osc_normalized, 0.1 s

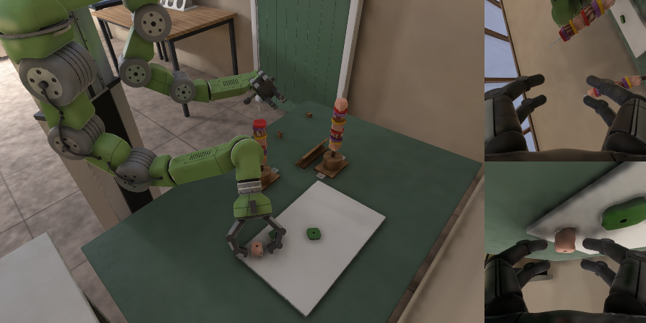R 530 -289 31, 26 -65 -71, 93 38 0, 47, tips 18 -32 131, 18 32 130, -18 31 131, -18 -31 131. L 463 188 214, 41 -87 28, 62 4 -79, 60, tips 18 38 139, 18 -38 138, -18 -38 138, -18 38 139. Base. Camera 649 -670 670, -26 72 -65, 96 28 -7

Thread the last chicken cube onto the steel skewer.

[0.000, 0.000, 0.000, 0.000, 0.000, 0.000, 0.57, 0.000, 0.022, 0.003, 0.000, -0.024, 0.000, 0.000, -0.022, 0.000, 0.000, 0.021, 0.000, 0.000, 0.000, 0.000, 0.000, 0.000, 0.000, 0.05, 0.000, 0.000, 0.000, 0.000, 0.000, 0.000, 0.000, 0.000, 0.000, 0.000, 0.000, 0.000, 0.000, 0.000, 0.000]
